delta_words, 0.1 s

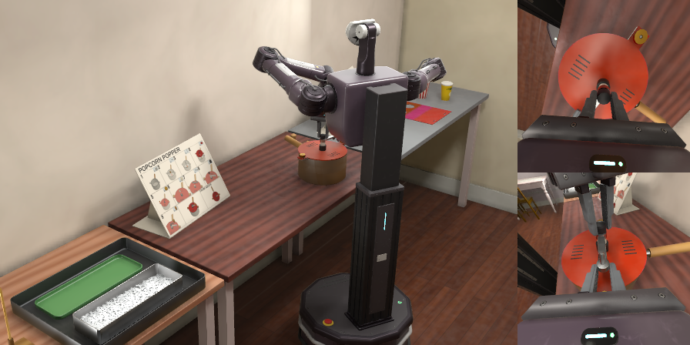R 356 1201 2892, -67 49 -56, -64 0 77, 21. L 287 1166 2834, -1 100 0, -95 -1 32, 25. Base. Camera 2146, 0 43 90, 100 0 0

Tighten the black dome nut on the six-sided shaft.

R right 0 tipaway 0 close 21 L up 1 cw 16 close 25 B500500500
